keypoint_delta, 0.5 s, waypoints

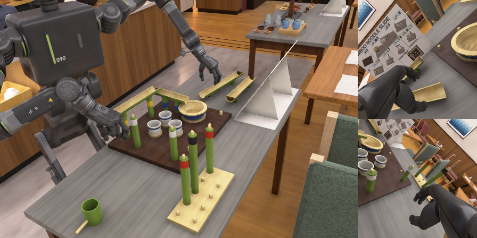R -259 609 856, 0 100 0, 100 0 -4, 37, tips 15 21 125, 24 72 126, 6 73 125, -10 41 66, -22 39 59. L 109 703 1440, 3 100 4, -82 0 57, 62, tips 15 -8 124, 24 -85 126, 6 -85 126, -10 -40 66, -21 -39 60. Base. Camera 801, -3 54 84, 100 6 0

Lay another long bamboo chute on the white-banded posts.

R464511439500501494500501504t500500500i500500500m500500500r500500500l500500500 L581520577514500517495499483t500500500i500500500m500500500r500500500l500500500 B500500500
